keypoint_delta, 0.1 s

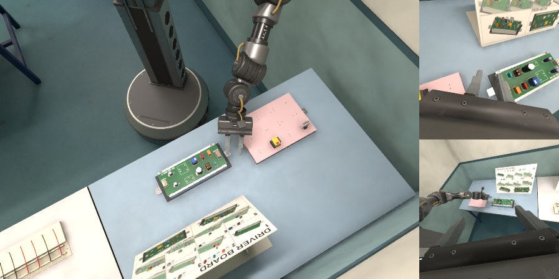R -443 425 587, 68 56 -47, -61 9 -79, 110. L 16 942 315, -6 73 -68, -100 0 8, 30. Camera 1037, -7 93 36, 100 7 0

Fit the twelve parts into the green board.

R500500500500500500500500500 L506500509529500491529500508
